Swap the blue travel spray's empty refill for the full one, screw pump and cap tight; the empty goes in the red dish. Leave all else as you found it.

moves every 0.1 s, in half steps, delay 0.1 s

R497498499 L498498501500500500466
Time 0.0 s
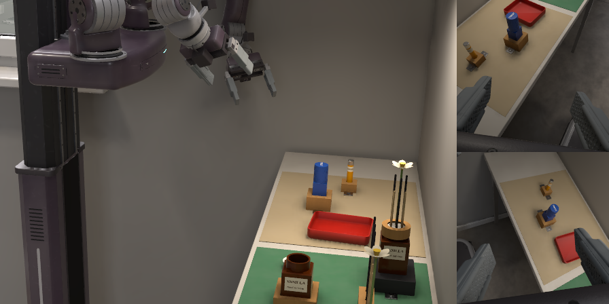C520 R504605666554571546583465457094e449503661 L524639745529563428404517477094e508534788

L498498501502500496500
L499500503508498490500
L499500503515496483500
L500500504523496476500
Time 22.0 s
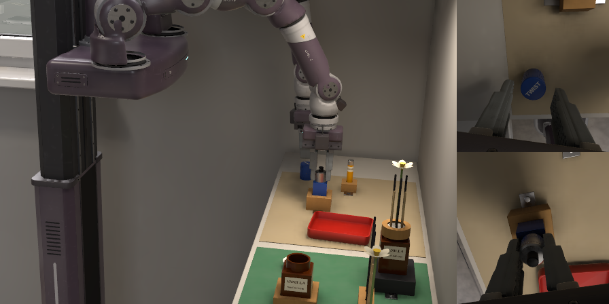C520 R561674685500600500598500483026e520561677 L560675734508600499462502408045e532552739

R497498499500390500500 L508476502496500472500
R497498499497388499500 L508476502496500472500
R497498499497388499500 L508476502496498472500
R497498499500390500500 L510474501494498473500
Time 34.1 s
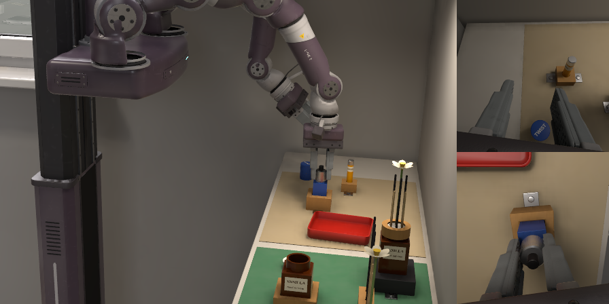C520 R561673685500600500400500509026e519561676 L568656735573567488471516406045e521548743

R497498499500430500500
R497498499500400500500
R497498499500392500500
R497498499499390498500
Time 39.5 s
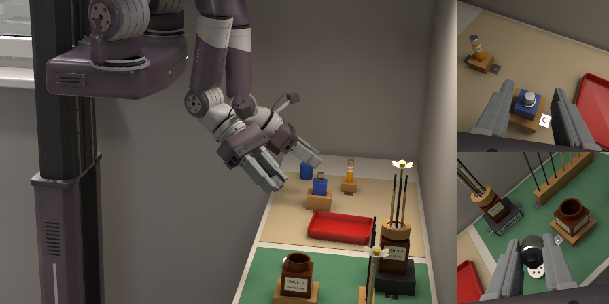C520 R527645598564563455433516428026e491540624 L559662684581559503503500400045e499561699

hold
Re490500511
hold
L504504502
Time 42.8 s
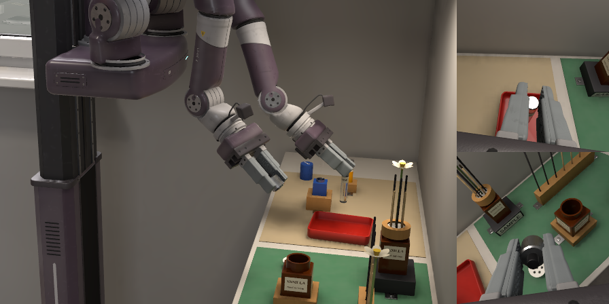C520 R527645599564562455433516428026e490540625 L573654646575559471464500407015e504566696

L497530502
hold
hold
hold
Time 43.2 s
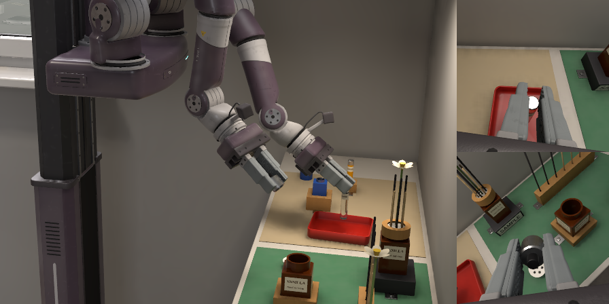C520 R527645599564562455433516428026e490540625 L573663644575559469461500408015e504574695

L495512515500496500500
L493526526500494500500
L494534520500496500500
L497534509
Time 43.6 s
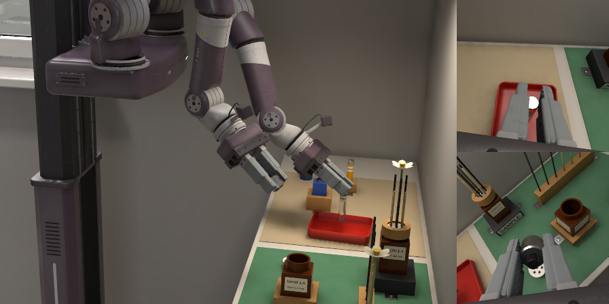C520 R527645599564563455433516428026e490540625 L572666646575559470463500407015e504576696

L498524504
L498512501
L498504501
L497500502500500500530
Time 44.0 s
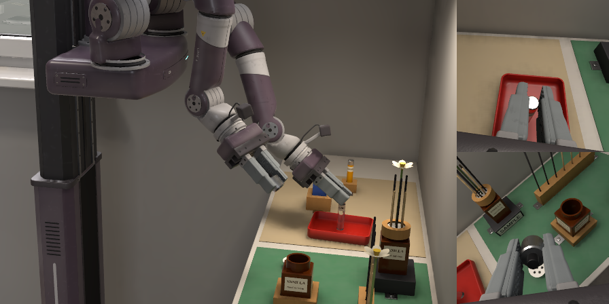C520 R527645599564563455433516428026e490540625 L572672647575559471464500407015e504581696

L498500504
hold
hold
L497494502
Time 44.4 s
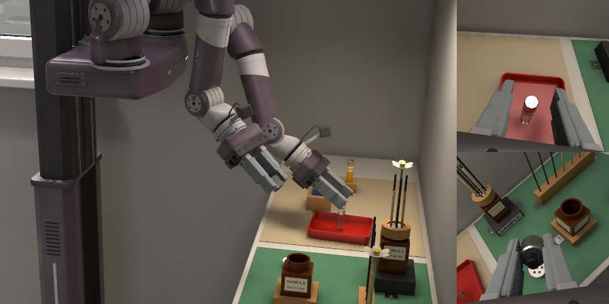C520 R527645599564562455433516428026e490540625 L572672647575559471464500407045e504581696

L492482505
L485466510
L481448519500496500500
L481442534500494500500
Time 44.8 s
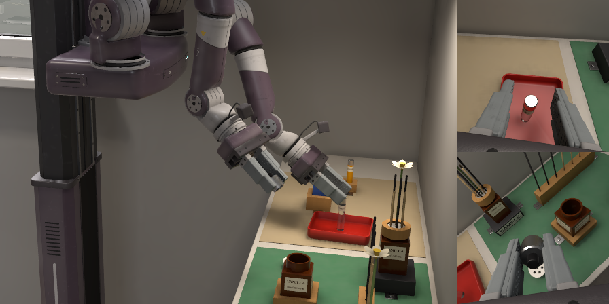C520 R527645599564562455433516428026e490540625 L571669648575559471464500407045e503577696

Re498500501 L494456561500486500500e505442511
L512476588500478500500
L523492602500474500500
L527500611500470500500
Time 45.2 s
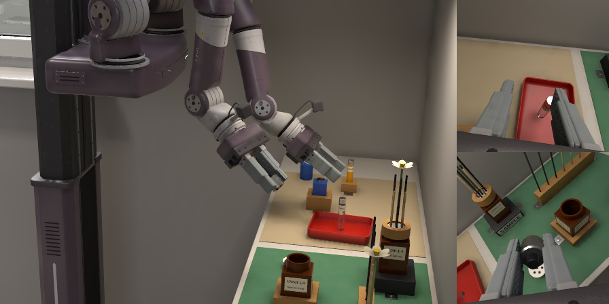C520 R527645598564562455433516428026e490540625 L570660660578559478473500404045e503565699

L527498616500468500500
L525498615502468499500
L525500615502468499500
L526498617502466499500
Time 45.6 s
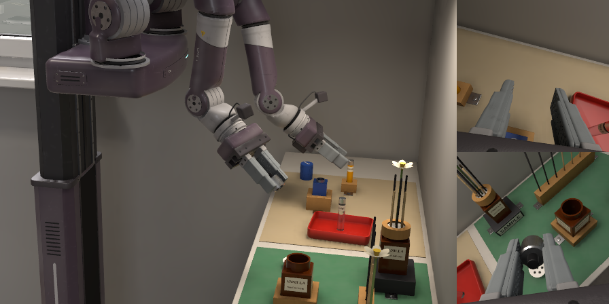C520 R527645599564562455433516428026e490540625 L575660683580559495494500400045e508562706

L526498617500466500500
L523500609500468500500
L514512581502476499500
L506520546502486499500
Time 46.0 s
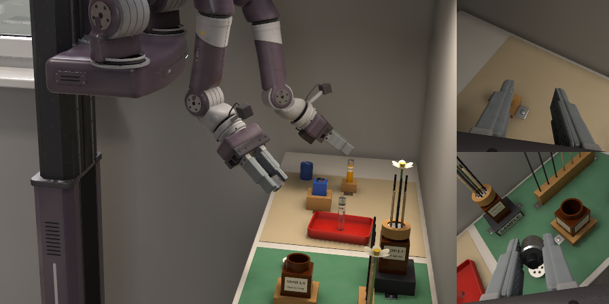C520 R527645599564562455433516428026e490540625 L581660707579560514518499402045e514561714

L500514519
hold
L499498503500498500500
hold
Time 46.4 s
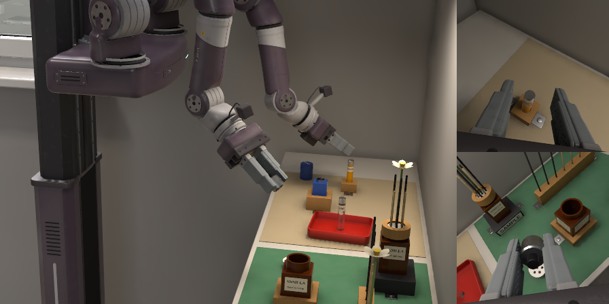C520 R527645599564562455433516428026e490540625 L582663713578559519524500403045e516564715

hold
L506508506
L514518507499500498489
L522530508
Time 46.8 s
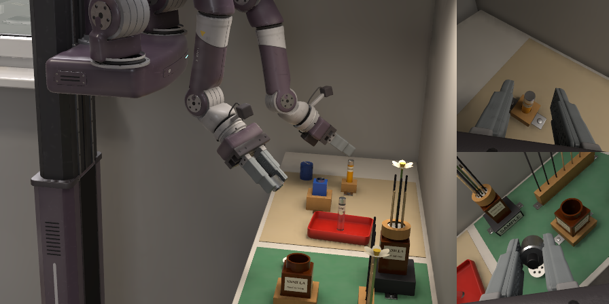C520 R527645599564562455433516428026e490540625 L583664713578559520524500403045e516565716

L522534508
L514528507
L505518504
L499508503
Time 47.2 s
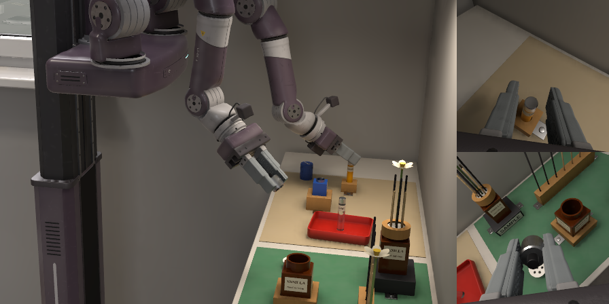C520 R527645599564563455433516428026e490540625 L587670714578559520524500403034e518573717

L498500501500500500500
hold
L498498501500500500477
hold
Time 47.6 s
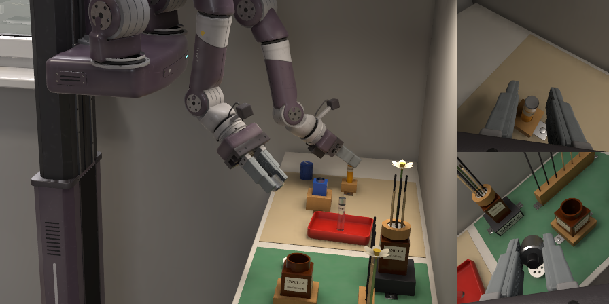C520 R527645599564562455433516428026e490540625 L588672714578559520524500403034e519574717

hold
hold
L499494503
L499478503500500500495
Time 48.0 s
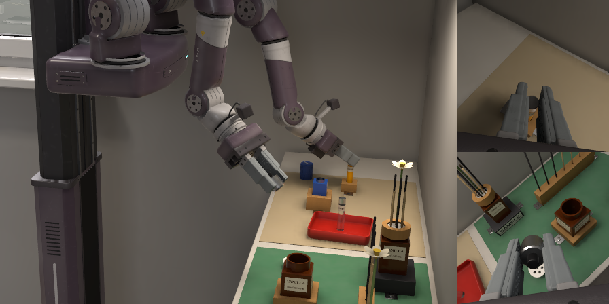C520 R527645599564562455433516428026e490540625 L588672714578559520524500403015e519574717

L497458502500500500504
L497434502
L494418499
L484422482500504500500
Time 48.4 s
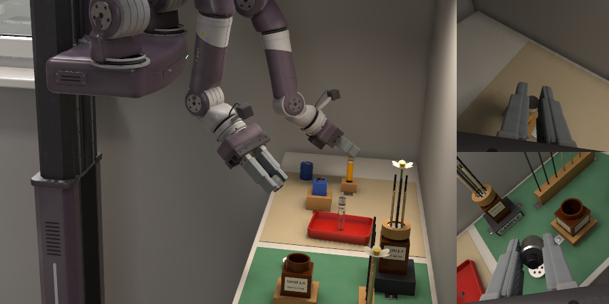C520 R527645599564562455433516428026e490540625 L588666714578559519524500403015e518566717

L465440461500508500500
L448460438500512500500
L435474421500516500500
L428478411500520500500
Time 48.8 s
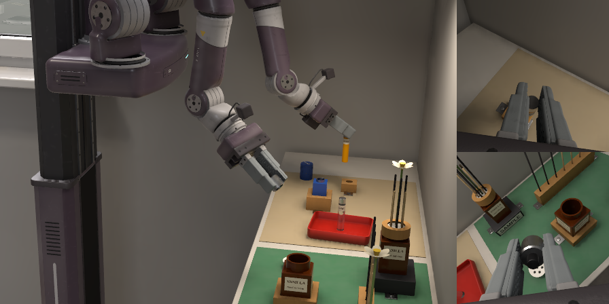C520 R527645599564562455433516428026e490540625 L581650706579559515519500402015e512553714

L430484414500520500500
L442500433500516500500
L461514454500510500500
L480524477500506500500
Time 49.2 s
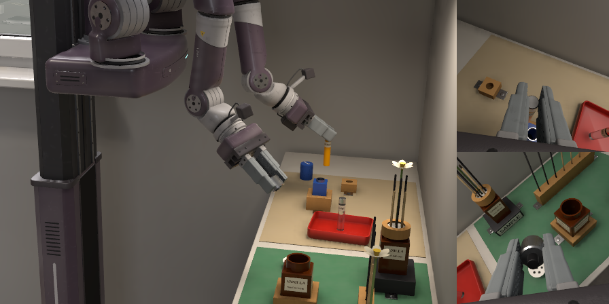C520 R527645598564562455433516428026e490540625 L567647688581559505506500400015e502550706

L493526493
L497516502
hold
hold
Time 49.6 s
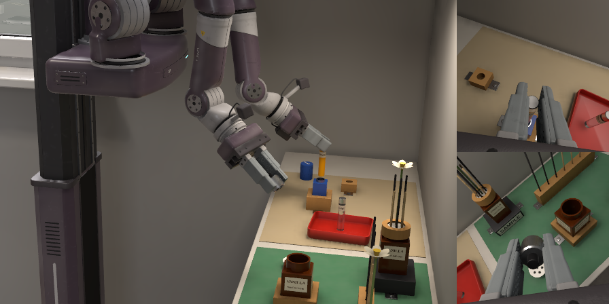C520 R527645599564563455433516428026e490540625 L565652685581559503503500400015e501554703

hold
L498500501
L500506500
L498510501
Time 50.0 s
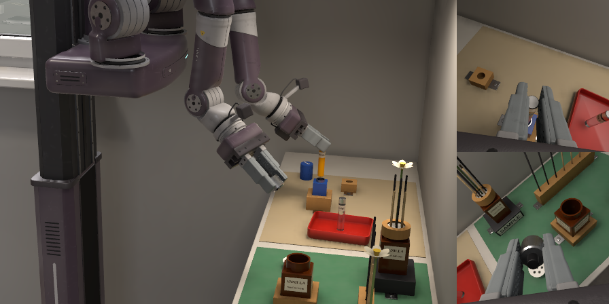C520 R527645599564562455433516428026e490540625 L564652685581559503503500400015e501554703

L499512503
L499510503
L497508502
hold
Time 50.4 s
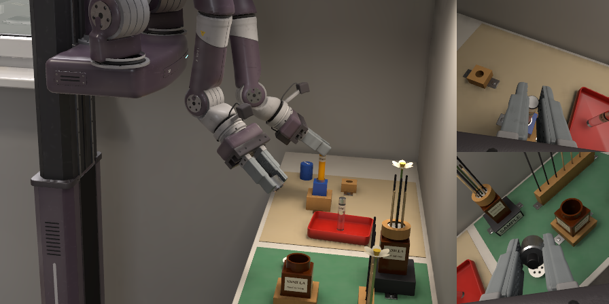C520 R527645599564562455433516428026e490540625 L565655685581559503503500400015e501557703

hold
hold
L499508503
L499522503
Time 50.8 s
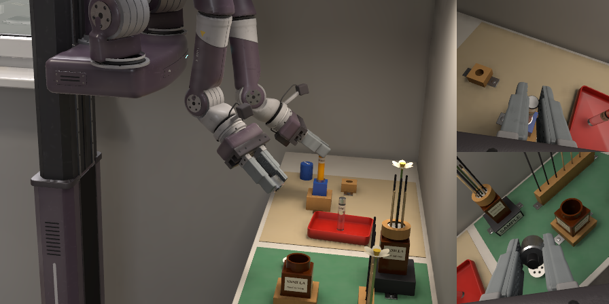C520 R527645599564562455433516428026e490540625 L564656685581559503503500400015e501557702

L499538503
L498548504e508546490
L497546502e510540489
Re500500500 L498538501e506536494
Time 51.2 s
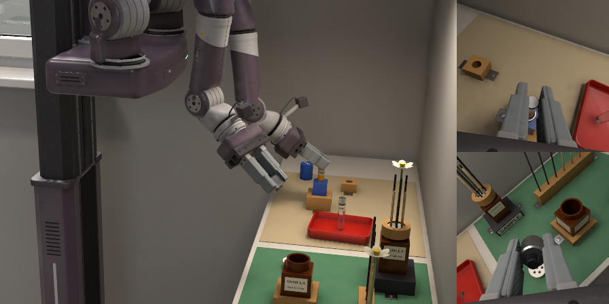C520 R527645599564562455433516428026e490540625 L564664685581559503503500400015e502565701

L498524501
L498512504
hold
L497500502500500500530
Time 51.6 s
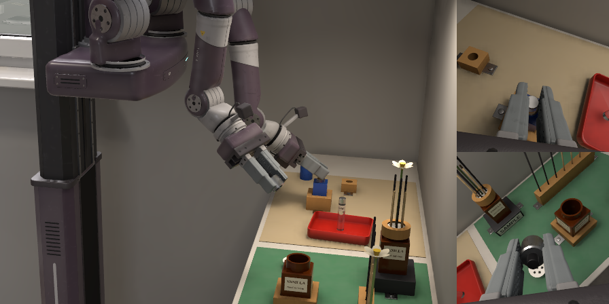C520 R527645599564562455433516428026e490540625 L564670685581559503503500400015e503571700

L498498501
hold
hold
L497494502
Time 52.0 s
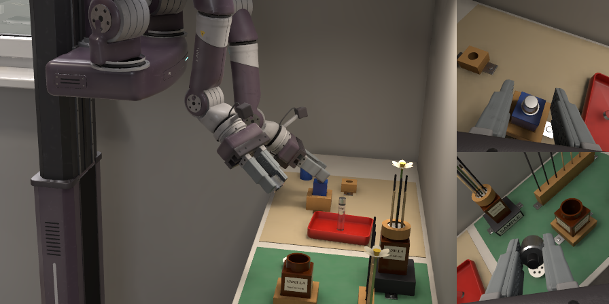C520 R527645599564562455433516428026e490540625 L564670685581559503503500400045e503571700

L492482503
L486468504500500500515
L480454513501502502500
R499498506501500502500 L479446526502506503500
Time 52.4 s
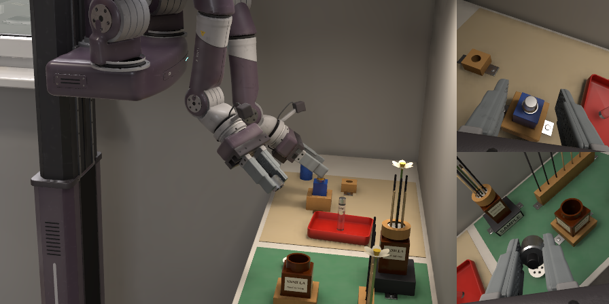C520 R527645599564562455433516428026e490540625 L562666685581559502503500400060e502567700

R505502523503496505500 L490460554506510506500
R517506544505488508500 L504478580510514508500
R528510570509480513500 L513490597510516508500
R536514589510474520500 L516494602510518508500
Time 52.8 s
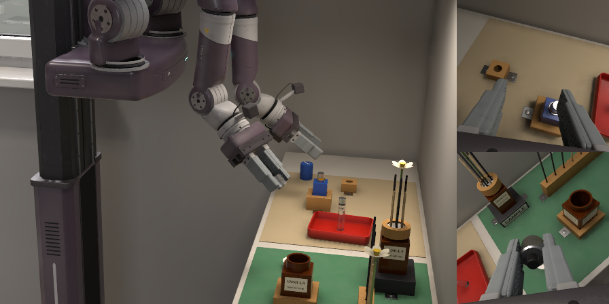C520 R530647605563567461436515424026e492539628 L561658698578563498494505400060e504556708

R538516595512472523500 L514494603509518506500
R536516596512470523500 L514492603509518503500
R534516597510470522500 L515492600508518502500
R533516595508472523500 L514492596508516502500
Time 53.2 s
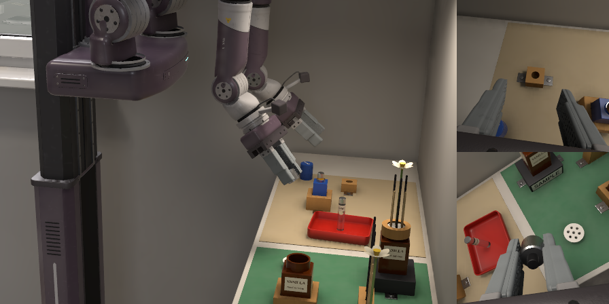C520 R538651625557579479451512414026e497536638 L565657720575566492479512403060e511551726

R535516594507472526500 L511494579506512501500
R535514594506472524500 L507494555504508500500
R534516593506472524500 L503496527502504499500
R533516591505474526500 L500498507
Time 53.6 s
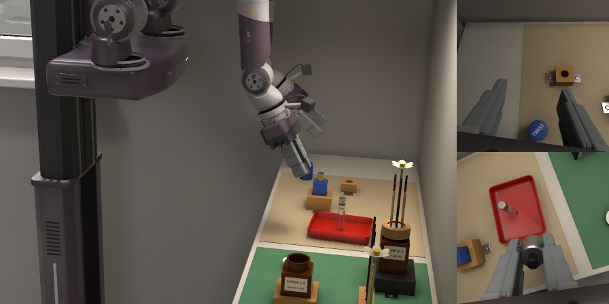C520 R546654645544590493468508406026e503535650 L568656735573567488471515406060e515549743

R533514591502474525500
R533514591502476525500
R533514591502478525500
R534516593499478524500
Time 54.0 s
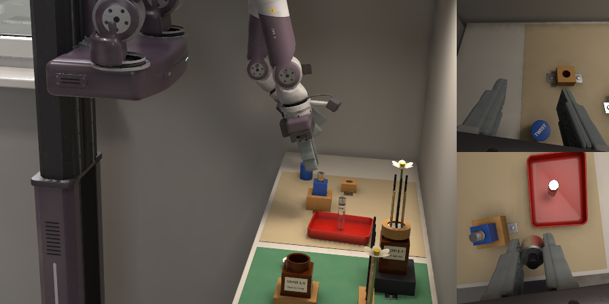C520 R552658662529596500482505402026e509538661 L568656735573567488471515406060e516549744

R530520588497480525500
R524526577497482528500
R517526560497486525500
R512520540499492517500
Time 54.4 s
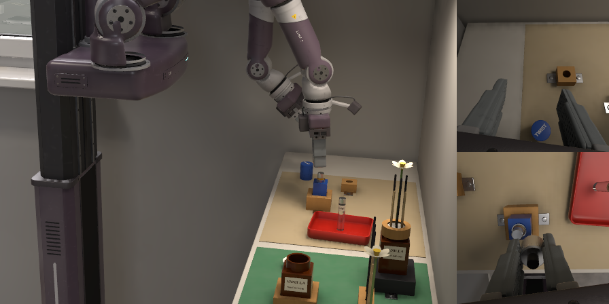C520 R559663682506600500498500400026e514548673 L568656736573567488471515405060e516549744

R505510518500496507500
hold
hold
R497498499500500500500
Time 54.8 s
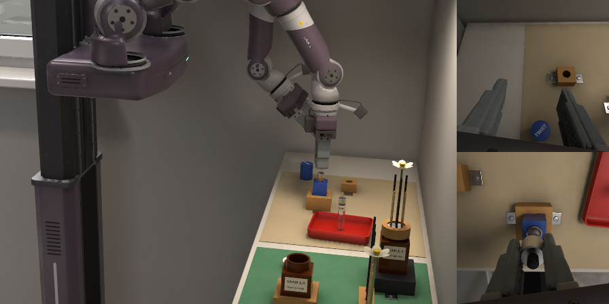C520 R561666686500600500501500400026e517555676 L568656735573567488471515405060e516549744

hold
R499498498
hold
hold
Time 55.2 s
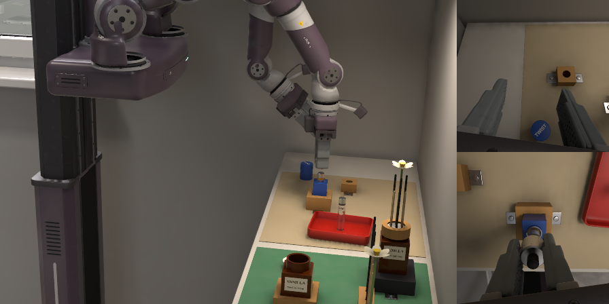C520 R561666685500600500501500400026e517555676 L568656735573567488471515405060e516549744

R498498497 L496496498
L498496497
R498498497 L498498497
hold
hold
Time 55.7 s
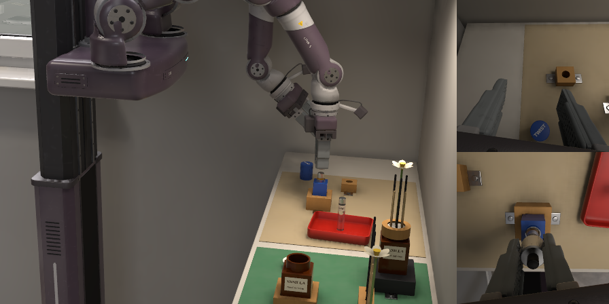C520 R561666685500600500501500400026e517555676 L568656735573567488471515405060e516549743

hold
R497504499
R497512499
R499522498
R500528500
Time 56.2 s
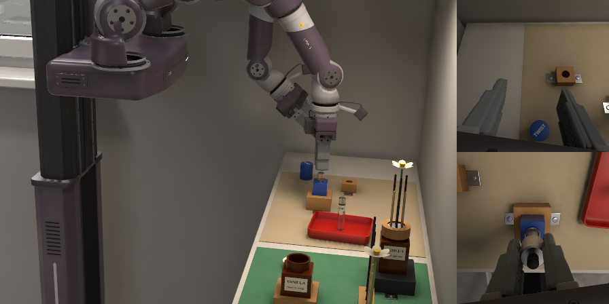C520 R561666685500600500501500400026e517556676 L568656735573567488471515405060e516549743

R500524500
R497520499
R497514499
R497508499500508500500
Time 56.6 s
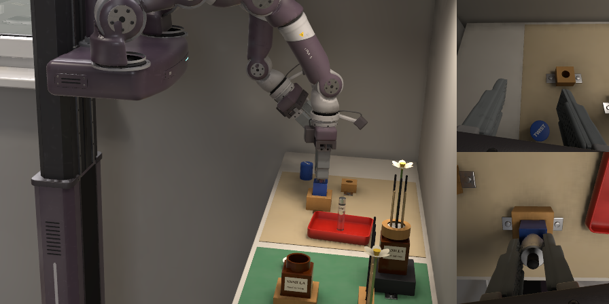C520 R561673685500600500501500400026e518561676 L568656735573567488471515405060e516549743

R498502497500546500500
R498504497502588499500
R496504498500608500500
R496504498500612500500
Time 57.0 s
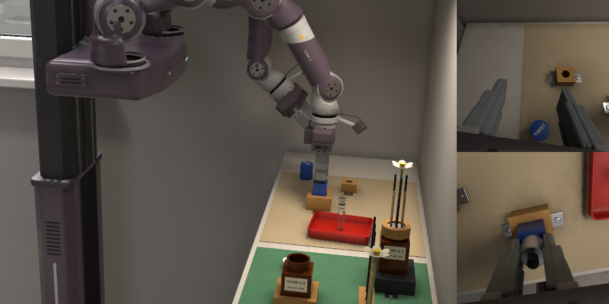C520 R561673685500600500468500405026e518562676 L568656735573567488471515405060e516549743

R496504498500612500500
R496502498502612499500
R496502498502612499500
R496502498503614501500
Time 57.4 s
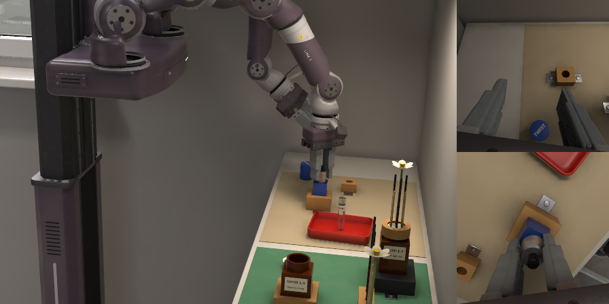C520 R561673685500600500408500460026e518562676 L568656735573567488471515405060e516549743

R497504499503614501500
R496504500500612500500
R496502500500612500500
R496502500502612499500
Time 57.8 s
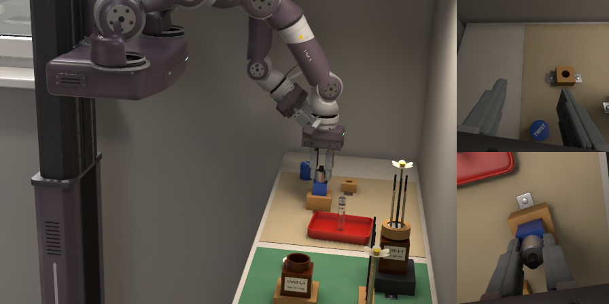C520 R561674685500600500409500542026e518562676 L568656735573567488471515405060e516549743

R497502499503612501500
R496502500503612501500
R496502500502614499500
R496502500502612499500
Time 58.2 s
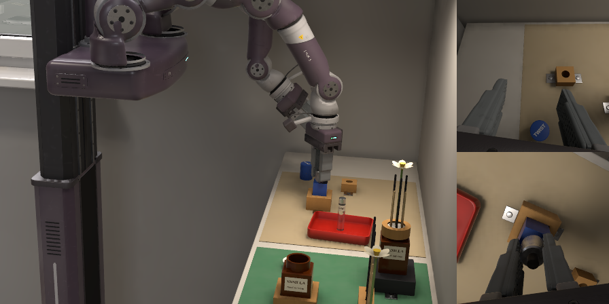C520 R561674685500600500470500595026e518562676 L568656735573567488471515405060e516549743

R497502499503612501500
R497502499503612501500
R497502499502612499500
R498502501502612499500
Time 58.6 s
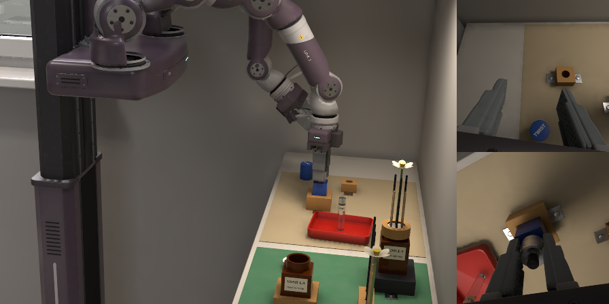C520 R561674685500600500551500586026e518562676 L568656735573567488471515405060e516549743

R498502501502614499500
R498502501502614499500
R497502499502612499500
R497502499502612499500
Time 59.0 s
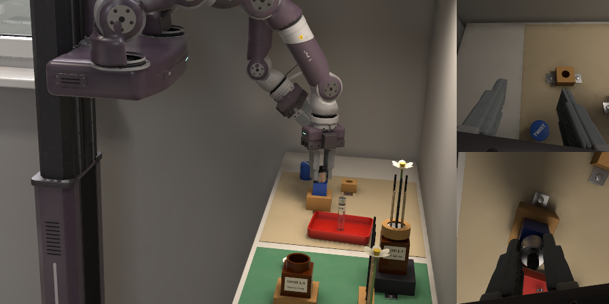C520 R561674685500600499596500529026e518562676 L568656735573567488471515405060e516549743

R499502498502612499500
R499502498502612499500
R499502498502612499500
R499502498502604499500
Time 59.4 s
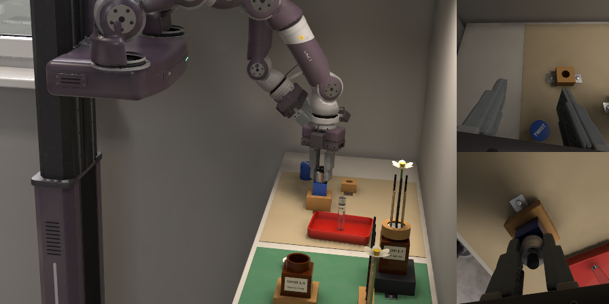C520 R561674685499600500580500440026e518563676 L568656735573567488471515405060e516549743

R499502498501566497500
R497502499499526498500
hold
hold
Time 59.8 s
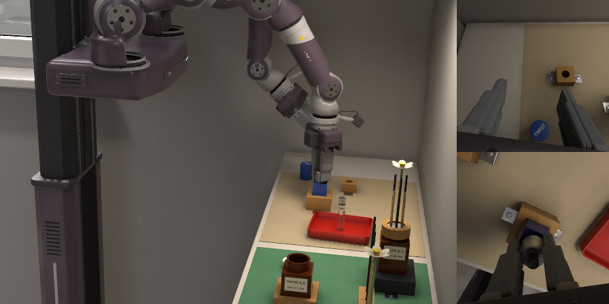C520 R561674685500600500542500409026e518563676 L568656735573567488471515405060e516549743

R497502499500500500512
hold
R499500498500492500500
R496498498500454500500
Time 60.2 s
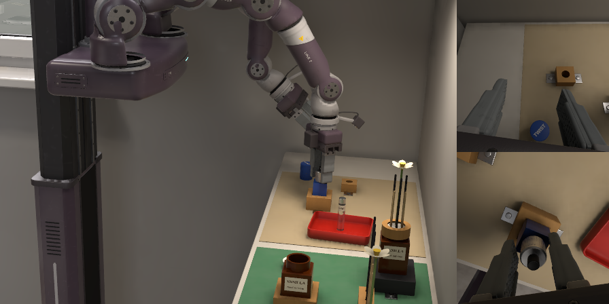C520 R561674685500600500541500409038e518563676 L568656735573567488471515405060e516549743

R496496498499412498500
R497496499499392498500
R497498499500388500500
R497498499500388500500
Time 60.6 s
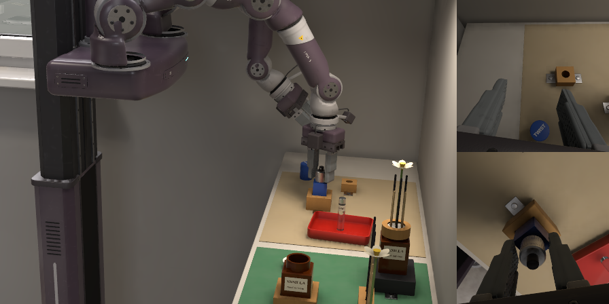C520 R561674685500600499576499435038e518563676 L568656735573567488471515405060e516549743

R499498498500390500500
R497498499500390500500
R497498499500390500500
R497498499499388498500
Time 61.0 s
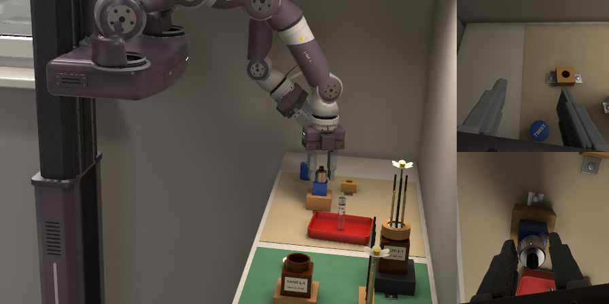C520 R561674685500600500597500524038e518563676 L568656735573567488471515405060e516549743

R497498499499388498500
R497498499497390499500
R499498498498390501500
R497498499498388501500
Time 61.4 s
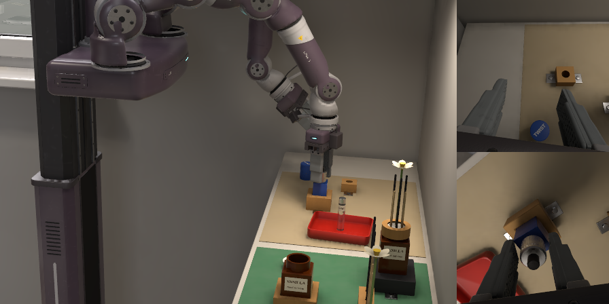C520 R561674685500600500547500588038e517562676 L568656735573567488471515405060e516549743

R497498499500388500500
R497498499500390500500e504498500
R496498498499390498500
R496498498499388498500
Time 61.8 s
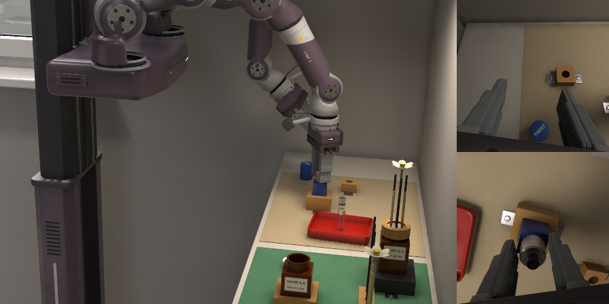C520 R561674685500600500466500594038e518562676 L568656735573567488471515405060e516549743

R497498499500388500500
R499498498498390501500
R499498498497390499500
R497498499499388498500
